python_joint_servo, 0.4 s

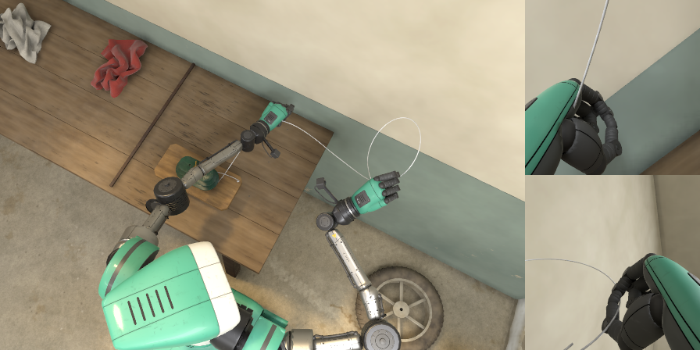R joints 113 62 -95 117 -17 -90 85, 582 -325 530, 79 -59 -15, 11 -9 99, 0, tips 17 40 106, 19 50 107, 6 45 63, -10 43 56, -22 42 51. L joints 70 11 -65 38 158 10 -97, 813 83 121, 66 -16 -73, -71 18 -68, 0, tips 17 -43 107, 20 -51 108, 7 -45 63, -10 -43 56, -22 -42 51. Torso joints 258. Base. Camera -5 -186 1776, 32 14 -94, 47 -88 3
right.servo_j([1.973, 1.079, -1.660, 2.050, -0.299, -1.572, 1.479])
right.gripper.move(0.000)
right.move_thumb(0.017, 0.040, 0.106)
right.move_index(0.019, 0.050, 0.107)
right.move_middle(0.006, 0.045, 0.063)
right.move_ring(-0.010, 0.043, 0.056)
right.move_little(-0.022, 0.042, 0.051)
left.servo_j([1.219, 0.199, -1.128, 0.667, 2.752, 0.167, -1.695])
left.gripper.move(0.000)
left.move_thumb(0.017, -0.043, 0.107)
left.move_index(0.020, -0.051, 0.108)
left.move_middle(0.007, -0.045, 0.063)
left.move_ring(-0.010, -0.043, 0.056)
left.move_little(-0.022, -0.042, 0.051)
torso.move(0.258)
base.move(0.000, 0.000, 0.000)

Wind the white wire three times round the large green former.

right.servo_j([1.958, 1.039, -1.655, 2.074, -0.287, -1.629, 1.469])
right.move_thumb(0.018, 0.047, 0.102)
right.move_index(0.021, 0.044, 0.104)
right.move_middle(0.006, 0.044, 0.063)
right.move_little(-0.021, 0.041, 0.051)
left.servo_j([1.246, 0.256, -1.188, 0.626, 2.674, 0.106, -1.539])
left.move_thumb(0.020, -0.059, 0.095)
left.move_index(0.022, -0.036, 0.097)
left.move_ring(-0.010, -0.042, 0.056)
